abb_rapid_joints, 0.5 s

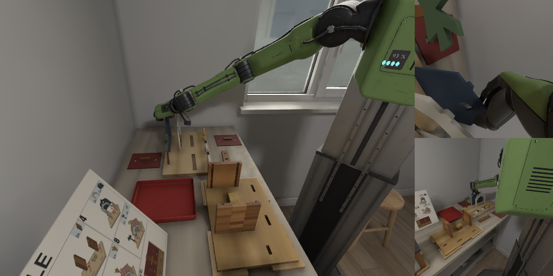R joints -13 61 77 -67 28, 304 -724 167, -52 -63 -57, 80 -59 -7, 25, tips 15 27 125, 24 67 125, 6 67 126, -10 40 66. Torso joints 875. Base. Camera 749 8 536, -62 -61 -50, -72 69 4
MoveAbsJ [-12.6,61.1,77.5,-67.3,28.1], vmax, fine, tool0;
g_MoveTo 24.9;
Set_thumb [15.0,27.0,124.7];
Set_index [23.5,67.1,125.2];
Set_middle [6.0,66.7,125.6];
Set_ring [-9.9,40.4,65.8];
Set_torso [875.0];
Set_base [0.0,0.0,0.0];

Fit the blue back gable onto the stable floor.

MoveAbsJ [-12.7,61.0,77.5,-67.4,28.1], vmax, fine, tool0;
g_MoveTo 8.2;
Set_thumb [15.1,36.1,124.7];
Set_index [23.5,59.2,125.3];
Set_middle [6.0,56.2,125.7];
Set_ring [-9.9,40.4,65.3];
